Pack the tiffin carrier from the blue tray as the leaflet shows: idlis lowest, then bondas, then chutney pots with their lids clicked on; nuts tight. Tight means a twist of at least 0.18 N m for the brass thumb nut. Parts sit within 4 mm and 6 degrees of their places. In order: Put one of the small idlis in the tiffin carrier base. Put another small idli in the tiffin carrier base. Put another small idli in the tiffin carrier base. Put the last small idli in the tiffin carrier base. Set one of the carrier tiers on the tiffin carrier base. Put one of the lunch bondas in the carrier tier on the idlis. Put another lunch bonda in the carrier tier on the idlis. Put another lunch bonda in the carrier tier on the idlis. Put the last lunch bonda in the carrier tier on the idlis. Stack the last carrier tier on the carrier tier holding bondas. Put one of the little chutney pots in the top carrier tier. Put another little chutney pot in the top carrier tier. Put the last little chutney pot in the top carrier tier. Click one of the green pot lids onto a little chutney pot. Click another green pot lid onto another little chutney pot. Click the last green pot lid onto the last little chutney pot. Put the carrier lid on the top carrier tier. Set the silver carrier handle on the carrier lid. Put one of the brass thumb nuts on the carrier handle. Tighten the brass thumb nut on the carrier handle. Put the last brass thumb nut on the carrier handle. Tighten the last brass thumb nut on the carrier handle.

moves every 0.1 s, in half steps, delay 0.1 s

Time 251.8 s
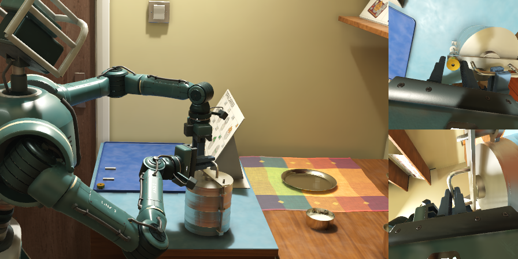C518 R520649629577507564493600497007e480659520 L510657646501600500551500414033e441604676

L500500500500378500500e498492500
L500500500498378500500
L502500500500378498500
L500502502500378500500e500498500
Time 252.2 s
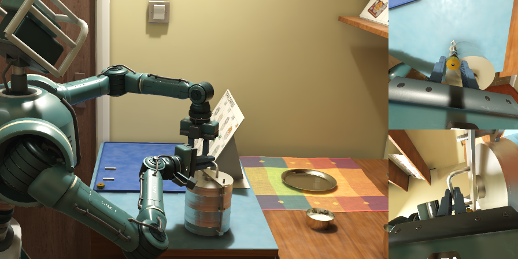C518 R520649629577507564493600497007e480659520 L510656646501600500599499487033e441604677

L500500500500378500500
L500500500500378500500e498492500
L500500500500378500500
L500500500500378500500
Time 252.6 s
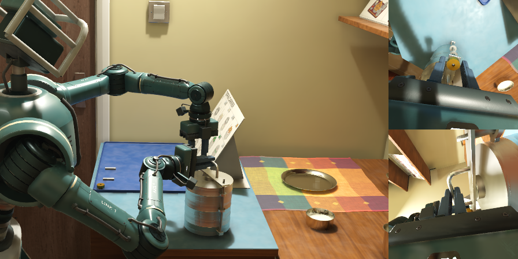C518 R520649629577507564493600497007e480659520 L510656646501600500572500569033e441603676

L502500500500380500500e498498500
L502500500500380500500
L500500500500378500500e498494500
L500502500500378500500
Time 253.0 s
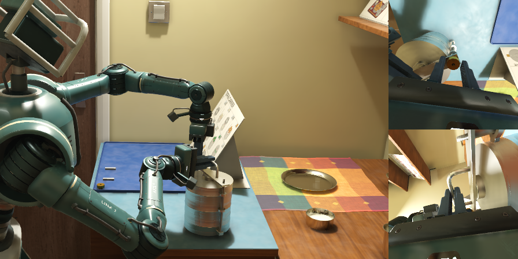C518 R520649629577507564493600497007e480659520 L510656646500600500492500600033e441602676

L500500500500378498500e498490500
L500500500500378498500
L500500502500378500500
L500500502498378500500e500496500
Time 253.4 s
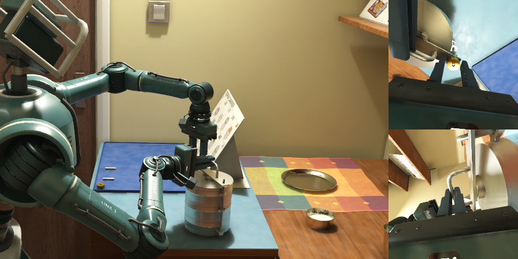C518 R520649629577507564493600497007e480659520 L510656646501600500417500556033e441601676

L500500500500378500500
L500500500500378500500
L502502500500380500500e500492498
L500502500500378498500
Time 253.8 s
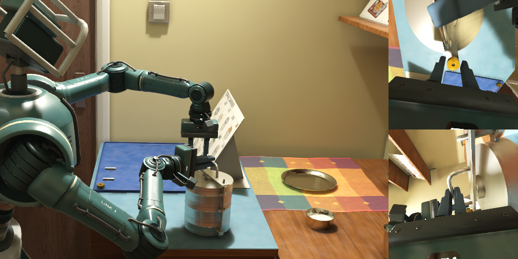C518 R520649629577507564493600497007e480659520 L510657646500600500404500470033e441600676

L500500500500386498500
L500500500500428500500
L502500500500472500500
L500500500
